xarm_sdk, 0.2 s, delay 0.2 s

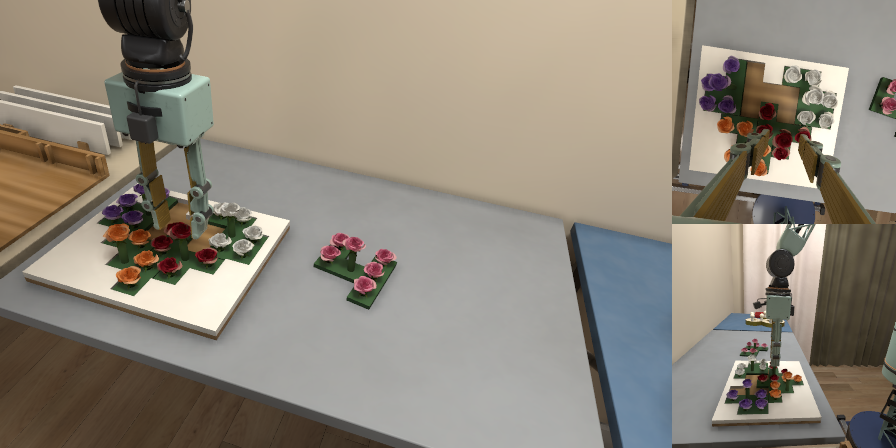R 669 -412 113, 0 0 -100, -64 -77 0, 58. Base. Camera -2 -369 589, 72 -36 -59, -40 -91 8
arm.set_servo_cartesian([668.5, -411.9, 112.9, 180.0, -0.2, -39.6])
arm.set_gripper_position(282)
base.move(0.0, 0.0, 0.0)

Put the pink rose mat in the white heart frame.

arm.set_servo_cartesian([652.9, -449.6, 143.3, 179.9, 0.0, -36.5])
